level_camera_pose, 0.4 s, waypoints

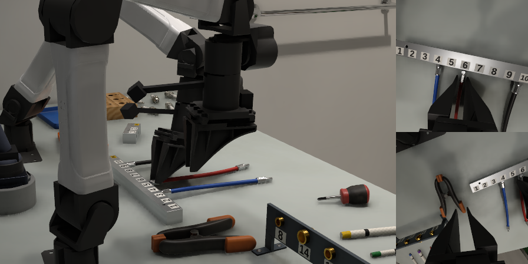R -3 358 983, -2 100 -1, -30 0 95, 21. L -69 452 1160, -16 95 -25, -48 15 86, 19. Camera 1278, 1 30 95, 100 -2 0
R499590496498600499470500595021 L483613540484595475452515586019

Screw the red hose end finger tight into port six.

L483613539472596495451491587000
